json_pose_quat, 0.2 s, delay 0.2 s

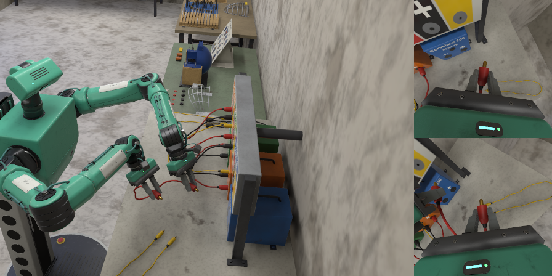R 573 -171 262, 51 -15 -85, -55 -81 -19, 21. L 696 -115 273, 43 -24 -87, -49 -87 0, 22. Base. Camera 837 -1226 1287, -7 81 -58, 99 13 7
{"right": {"position": [0.573, -0.171, 0.262], "rotation": [0.010, -0.910, 0.307, -0.278], "gripper": 0.021}, "left": {"position": [0.696, -0.115, 0.273], "rotation": [0.065, 0.936, -0.244, 0.245], "gripper": 0.022}, "base": [0.000, 0.000, 0.000]}

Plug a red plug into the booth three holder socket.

{"right": {"rotation": [0.009, -0.910, 0.307, -0.278], "gripper": 0.000}, "left": {"gripper": 0.000}, "base": [0.007, -0.075, 0.071]}
